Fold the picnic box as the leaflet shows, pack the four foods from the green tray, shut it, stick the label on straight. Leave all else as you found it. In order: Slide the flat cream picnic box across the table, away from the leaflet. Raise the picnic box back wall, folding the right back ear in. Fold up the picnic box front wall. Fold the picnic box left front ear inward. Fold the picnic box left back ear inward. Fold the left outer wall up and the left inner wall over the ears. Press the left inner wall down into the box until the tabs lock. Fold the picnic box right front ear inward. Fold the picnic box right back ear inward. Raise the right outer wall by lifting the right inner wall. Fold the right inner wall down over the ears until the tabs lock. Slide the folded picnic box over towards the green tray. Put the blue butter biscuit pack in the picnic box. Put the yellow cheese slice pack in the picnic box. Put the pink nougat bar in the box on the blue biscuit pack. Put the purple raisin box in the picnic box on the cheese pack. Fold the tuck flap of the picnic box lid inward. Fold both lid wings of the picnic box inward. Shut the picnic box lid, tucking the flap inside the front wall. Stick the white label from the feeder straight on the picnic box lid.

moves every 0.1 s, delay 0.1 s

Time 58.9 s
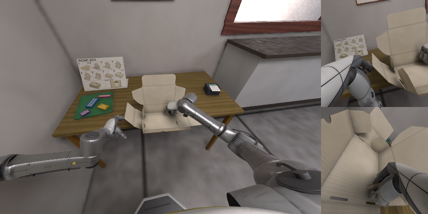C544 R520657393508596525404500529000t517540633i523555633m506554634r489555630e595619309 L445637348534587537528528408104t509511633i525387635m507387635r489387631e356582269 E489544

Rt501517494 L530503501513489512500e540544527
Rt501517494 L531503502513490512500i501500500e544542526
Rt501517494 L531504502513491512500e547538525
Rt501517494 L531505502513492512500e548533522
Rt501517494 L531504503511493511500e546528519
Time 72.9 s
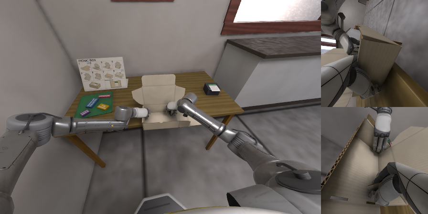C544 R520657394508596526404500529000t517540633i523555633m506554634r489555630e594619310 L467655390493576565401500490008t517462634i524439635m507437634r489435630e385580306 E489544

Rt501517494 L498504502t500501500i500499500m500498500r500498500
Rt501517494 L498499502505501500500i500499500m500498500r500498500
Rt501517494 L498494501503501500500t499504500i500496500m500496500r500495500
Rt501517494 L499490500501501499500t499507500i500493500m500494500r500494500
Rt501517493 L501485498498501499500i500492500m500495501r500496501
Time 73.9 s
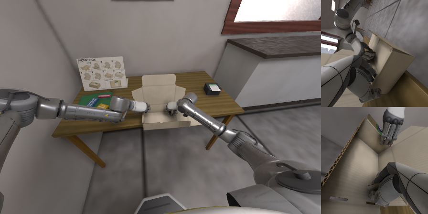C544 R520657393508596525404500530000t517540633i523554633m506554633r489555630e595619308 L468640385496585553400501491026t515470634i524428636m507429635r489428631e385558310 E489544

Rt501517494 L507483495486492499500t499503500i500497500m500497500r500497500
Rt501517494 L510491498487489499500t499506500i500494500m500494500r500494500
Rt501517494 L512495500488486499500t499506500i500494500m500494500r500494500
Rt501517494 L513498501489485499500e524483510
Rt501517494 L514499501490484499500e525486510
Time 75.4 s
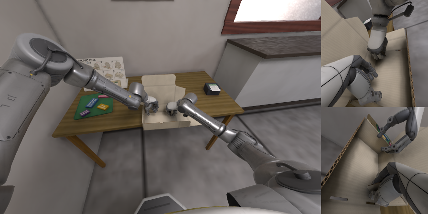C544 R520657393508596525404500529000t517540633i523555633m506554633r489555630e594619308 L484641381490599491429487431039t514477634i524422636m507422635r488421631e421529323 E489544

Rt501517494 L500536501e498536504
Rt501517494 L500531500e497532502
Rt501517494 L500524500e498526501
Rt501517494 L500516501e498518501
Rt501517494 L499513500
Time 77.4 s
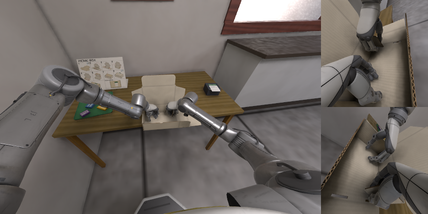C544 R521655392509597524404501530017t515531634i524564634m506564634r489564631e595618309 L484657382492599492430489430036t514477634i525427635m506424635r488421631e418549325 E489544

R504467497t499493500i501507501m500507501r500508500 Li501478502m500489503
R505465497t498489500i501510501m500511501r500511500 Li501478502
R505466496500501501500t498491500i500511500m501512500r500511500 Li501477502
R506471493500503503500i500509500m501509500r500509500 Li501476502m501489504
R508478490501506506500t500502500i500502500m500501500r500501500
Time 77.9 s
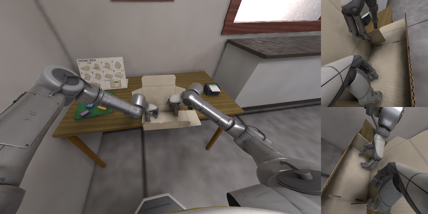C544 R524637390508596525405500531042t514520634i525577635m506578635r489579631e600612311 L484657382492599492430489430037t514477634i525426635m506422635r488421631e418549325 E489544

R510487488502508509500t500499500i500502500m500502500r500502500 Li501475501
R512492486503510511500t499496500i500505500m500505500r500505500e512520471 Li501476501
R513496483503512513500t499491500i500509500m500509500r500509500
R512497482504513513500t499492500i500508500m500508500r500508500
R512498483504512513500t499496500i500505500 Li501485500
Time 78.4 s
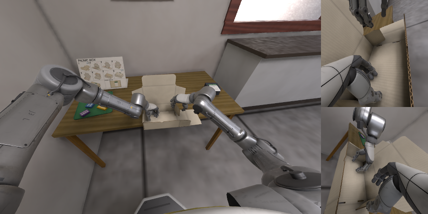C544 R529630382494595530414480547056t513514634i525586635m507586635r489587631e607618299 L484656383493599493430490430043t514477634i525416636m507419636r488421631e417548325 E489544

R512499483504512514500t500499500 Li501486500m500493501
R512499483504513514500 Li501487500
R512499482504513513500 Li501488501m500494501
R511498482504512513500 Li501489501
R511498482503512513500 Li501490501m500495501
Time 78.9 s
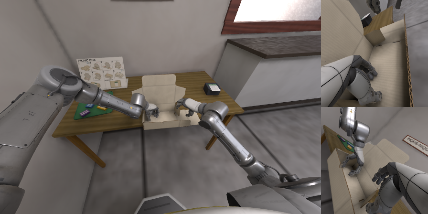C544 R535628372479589540435456562062t512512634i525589635m507589635r489590631e606631275 L484656383493600493430490430044t514477634i525416636m507419636r488421631e417549325 E489544

R511499483503512513500 Li501491501m500496501
R510500486503511511500 Li501492501m500497501
R507500490503508507500 Li501493501
R503500494502504504500 Li501494501m500498501
R501500498 Li501495501
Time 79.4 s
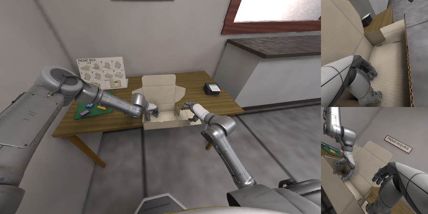C544 R540626366470582550456442569062t512512634i525589635m507589635r489590631e597641254 L484656383493600493430490429044t514477634i525417636m507419636r488421631e417549325 E489544

Li501496501m500499501
Li501496502
Li501497502
R500504500
R500512500 Li501497501m500499500
R501522502
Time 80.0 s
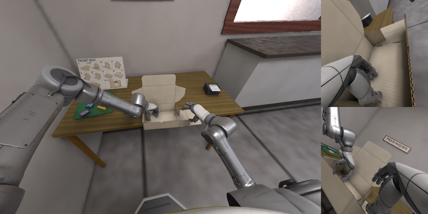C544 R540627365470581551458441569062t512512634i525589635m507589635r489590631e596641251 L484656383494600493430490429042t514477634i525419636m507420636r488421631e417549325 E489544

R502533504499498500500e500500490 Li501498500m500500499
R501535510499496499500t500498500i500503500m500503500r500503500e508496500 Lm500501500
R497524520498492498500t499497500i500504500m500504500r500504500e520489523 Li500499500m500501500
R492511528496489497500t500498500i500502500m500502500r500502500 Li500500501m500502500
R487503531495486496500t499496500i500504500m500504500r500504500 Li500501501
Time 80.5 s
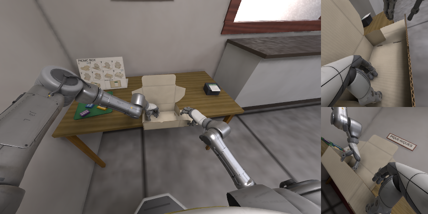C544 R540642370467582547453443567066t512510634i525592635m507592635r489592631e600639253 L484656383493600493430490429042t514477634i525418635m506420636r488421631e417549325 E489544

R482498529495485496500t499494500i500505500m500505500r500505500
R476497524495485495500t499495500 Li500501501
R471498519495486494500t500499500i500501500m500501500r500501500
R466498514495489494500t500498500i500503500m500503500r500503500 Li500501501
R465499508495494495500t499496500i500506500m500506500r500506500 Li500502501
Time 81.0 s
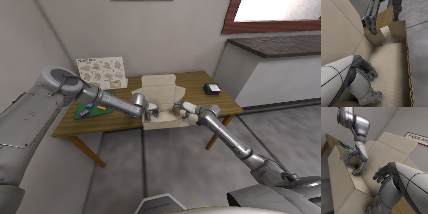C544 R529643383465589530431454556080t511502634i525597635m507597635r489598631e609626282 L484656383493600493430490429041t514477634i525420635m506421635r488421631e416549324 E489544

R469500503496502496500t499496500i500505500m500505500
R480499501497508496500t500499500i500502500m500502500r500502500
R499497501498509496500t500498500i500503500m500503500r500503500 Li500502501
R518495502497506495500t499495500i500507500m500507500r500507500 Li500503501
R537494504494501493500t499492499i500509499m500510500r500509500e523481507
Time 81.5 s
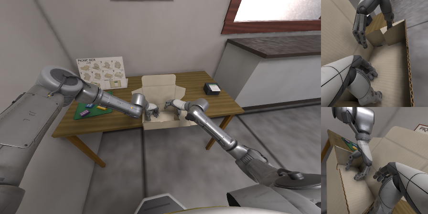C544 R519642385473593524430464562091t510496633i525603636m507603635r489604631e600628291 L485656383494600493430490429041t514477634i525419636m506422636r489421631e417549324 E489544

R549492506493497492500t499493498r500507500e533470511 Li500504501
R553491506493496492500t500498500
R551491506493496492500t500501501 Li500504500
R549491506493496492500
R543492505494496493500
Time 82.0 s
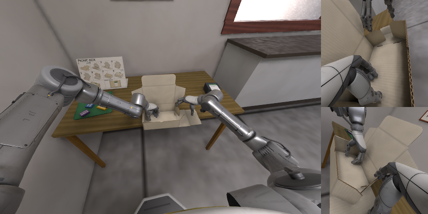C544 R544639387486598512424482563104t508488632i525612635m507613635r489613631e615613294 L484656383494600493430490429040t514477634i525420636m506422636r488421631e416549324 E489544

R530494504495497495500 Li500504500
R517496502497499496500 Li500505500
R506498501
hold
hold
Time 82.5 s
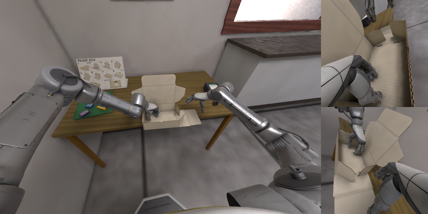C544 R559636389494600504421493560104t509490633i525612635m507613635r489613631e622603297 L484656383494600493430490429040t514477634i525420635m507422635r488421631e416549324 E489544

hold
Li500506500m500499500
R499499499
hold
R499500499
hold
Li500507500
hold
R498502500499500500500
R496510500499501499500
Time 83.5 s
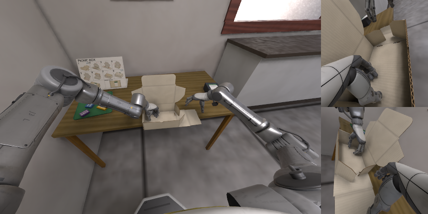C544 R559636388494600504421493560104t509490633i525612635m507613635r489613631e622603296 L484656383494600493430490429040t514477634i525420636m507421635r488421631e416549324 E489544

R493520500498502497500
R487530499497503496500 Li500508500
R481531496497503496500
R474520491
R469508487500502499500 Li499508499
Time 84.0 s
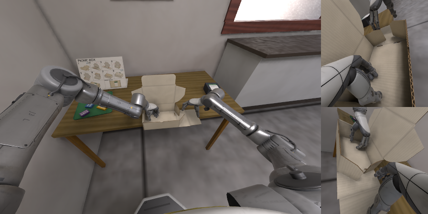C544 R554648388499600500423499564104t509490633i525612635m507613635r489613631e617608298 L484656383494600493430490429040t514477634i525421636m507421635r488421631e416549324 E489544

R466501486500504500500
R466500489500504500500e480517502
R465500495
R465500500500502500500 Lm500501500
R468500503500505500500
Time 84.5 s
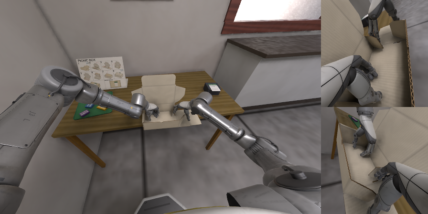C544 R535650382500600500426500568104t509490633i525612635m506612635r489613631e608616299 L484657383493600493430490429040t514477634i525421635m506421635r488421631e416549324 E489544

R472499504501508500500
R477500503501511500500
R482500502500514500500
R486500500500516500500
R486499498500517499500
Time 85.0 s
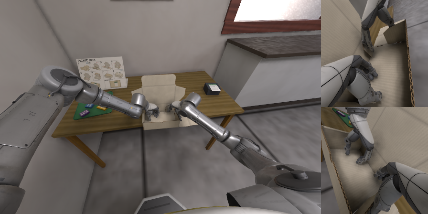C544 R523651384499600500442500581104t509489633i525612635m507613635r489612632e596623302 L484657383493600493430490429040t514477634i525421635m506422635r488421631e416549324 E489544

R484499497500518499500t500501500 Li500509500
R481499498501517499500
R480499498501516499500 Lm500499500
R481499497500514500500
R487499498500509500500m500504499 Li500506499
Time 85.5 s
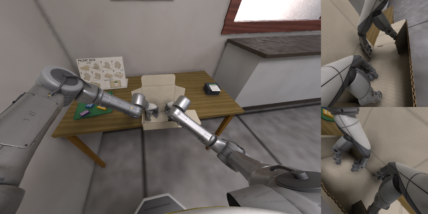C544 R514650383500600500470500595104t509491633i525612635m506610636r489613631e582630301 L484657383493600493430490429039t514477634i525423635m506422635r488421631e417549324 E489544

R492500499500505499500
Rm501505499 Li500505499
Rt500499499 Li500505500
Rt500498499m501506499
Rt500496498 Li500504501
R499498501t499494497m502507498
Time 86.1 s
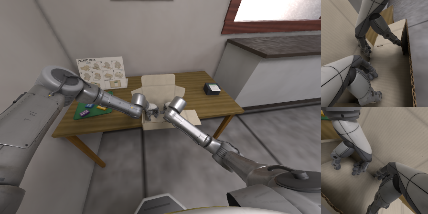C544 R511650382500600500477500597104t509491633i525612635m506610636r489613631e577631301 L484657383493599493430490429039t514477634i525423635m506422635r488421631e417549324 E489544

R501493502t499496498m502507498 Lm500500501
R503485504m502508498 Li500503500
R506475506500500500500
R511469506500501501500m500509498
R521471503499503503500m499508498
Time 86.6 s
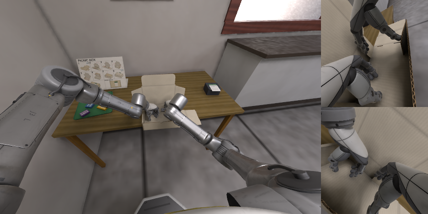C544 R513644384500600500477500597104t509488631i525612635m508612635r489613631e577629304 L485657383493599493430490429039t514477634i525423635m506421635r488421631e417549324 E489544

R531479497499506505500t500504502i500494501m499497501r500497500 Li500502501
R542487491499510508500t501509503i500491501m499489502r500494500
R550493487499512510500t502511502i500489500m499486501r500491500 Li500501501m500499501
R554498485499512511500t502510501i500490500m500488500r500490500
R554502485499511511500i500490500m500490500r500490500
